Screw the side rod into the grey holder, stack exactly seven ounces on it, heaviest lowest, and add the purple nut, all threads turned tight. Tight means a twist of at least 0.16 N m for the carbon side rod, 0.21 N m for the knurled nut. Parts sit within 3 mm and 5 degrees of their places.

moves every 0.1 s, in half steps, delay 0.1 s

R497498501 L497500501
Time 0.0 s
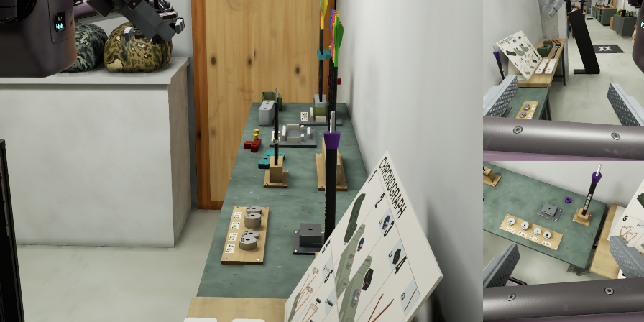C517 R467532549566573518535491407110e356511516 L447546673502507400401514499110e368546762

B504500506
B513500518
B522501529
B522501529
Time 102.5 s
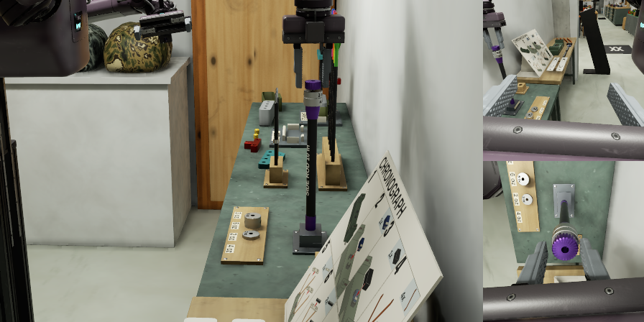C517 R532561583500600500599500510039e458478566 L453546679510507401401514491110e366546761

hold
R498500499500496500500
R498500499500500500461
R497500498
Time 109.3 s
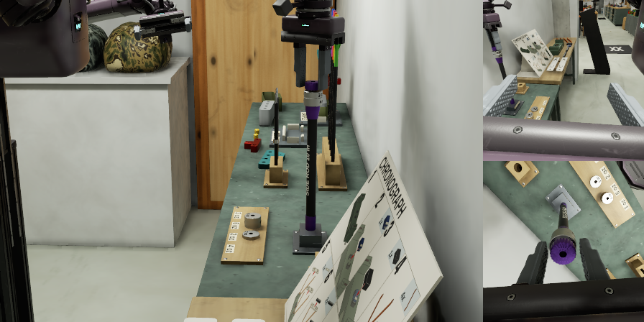C517 R532562583500600499416500554038e458479566 L453546679510507401401514491110e366546761

R498498499500390500500e503502507
R498498499500390500500e504504505
R497500498502392501500e505506503
R497500498502392501500e503504502
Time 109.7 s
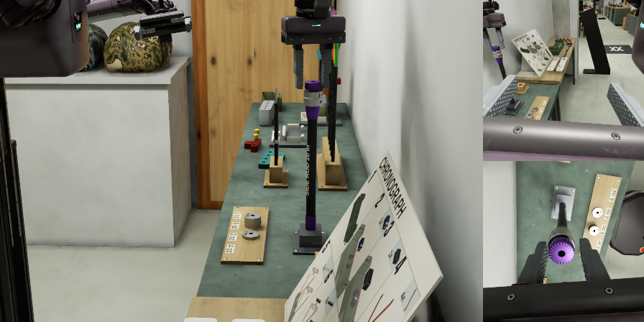C517 R532562583500600499403500475038e458479566 L453546679510507401401514491110e366546761

R497500498500390500500e502502504
R497498498501390498500e502502504
R497498498501392498500e505504503
R497498498500392500500e505506503
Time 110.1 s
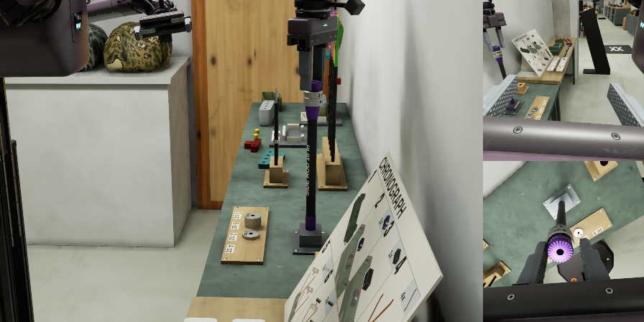C517 R532562583500600500454500411038e458479566 L453546679510507401401514491110e366546761

R497500498500390500500e504504505
R498500499500390500500e503502507
R498498499500392500500e503502507
R496498500500390500500e502502504
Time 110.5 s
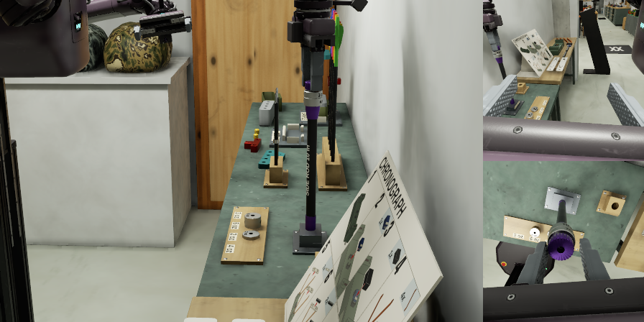C517 R532562583500600500534500406038e458479566 L453546679510507401401514491110e366546761

R496500500502390501500e502504504
R497498498502392501500e505506503
R498498496500392500500
R497500498500390500500e502500508
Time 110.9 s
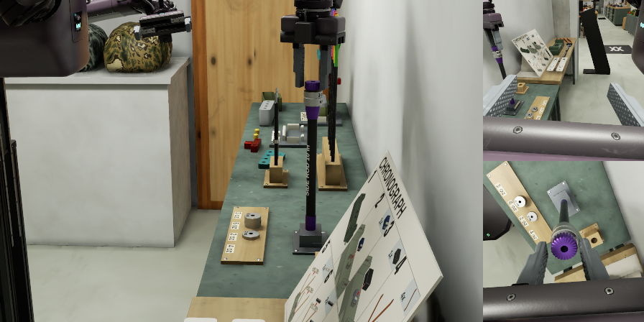C517 R532562583500600500592500461038e458479566 L453546679510507401401514491110e366546761

R496500500500390500500
R498498499500416500500
R497496498500460500500
R497500498
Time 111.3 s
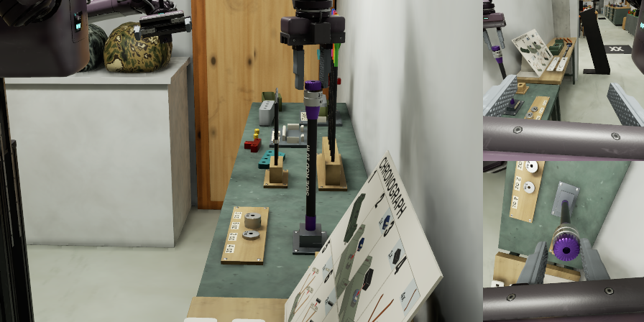C517 R532562583500600500593500535038e457477567 L453546679510507401401514491110e366546761

hold
R498500496500500500462
R497498498
hold
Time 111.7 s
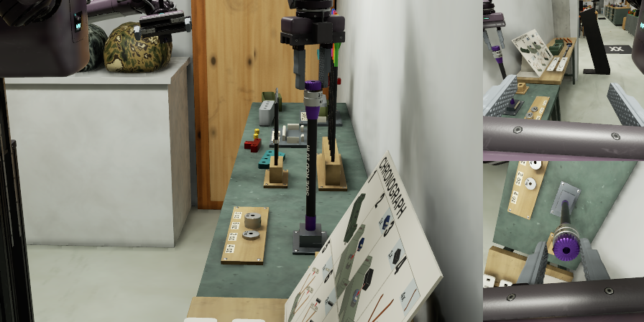C517 R532562583500600500592500540038e457477568 L453546679510507401401514491110e366546761

hold
R492500497502502501500
hold
R492500497500526500500
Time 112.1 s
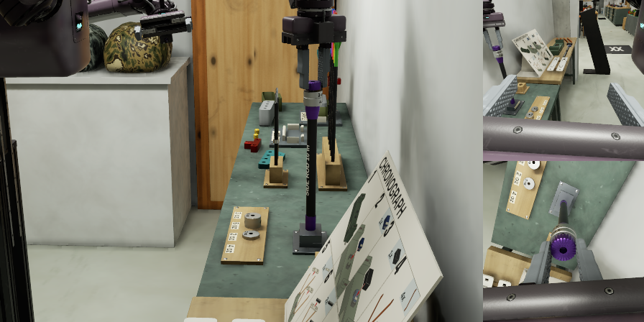C517 R533562584500600500592500540028e457476567 L453546679510507401401514491110e366546761

R492500497499570502500
R492500497502600501500
R492500497500608500500
R493500496500610500500
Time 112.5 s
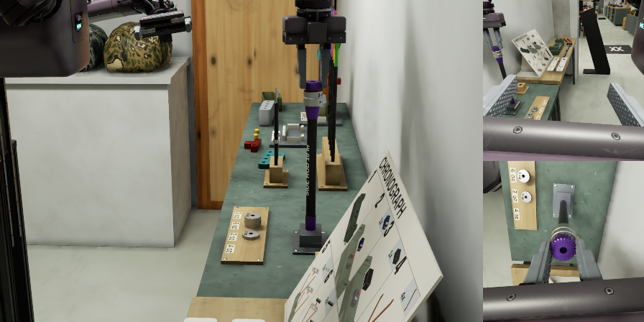C517 R533562584501600500600499497028e458479565 L453546679510507401401514491110e366546761

R493500496500612500500
R493500496500612500500e511514502
R495500497500612500500e505504508
R496500495500612500500e506504509
